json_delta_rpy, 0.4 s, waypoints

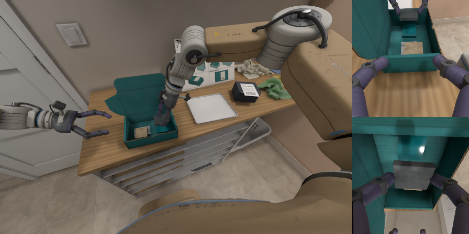R 442 -53 88, 1 38 -93, -100 4 0, 48, tips 0 -29 146, 0 36 146. L 445 163 116, -4 -91 -42, -100 4 0, 62, tips 0 40 146, 0 -39 147. Base. Camera 100 -20 481, 63 -19 -76, -28 -96 0

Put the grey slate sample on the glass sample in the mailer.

{"right": {"position": {"x": -2.2, "y": 0.1, "z": -20.5}, "grip": 0.27, "thumb": {"thumb_x": 0.0, "thumb_y": 9.3, "thumb_z": -2.3}, "index": {"index_x": 0.0, "index_y": -14.7, "index_z": -2.8}}, "left": {"position": {"x": 0.0, "y": -0.1, "z": 0.0}, "rotation": {"roll": 0.1, "pitch": 0.0, "yaw": 0.0}, "grip": 0.49, "index": {"index_x": 0.0, "index_y": 0.4, "index_z": 0.0}}}
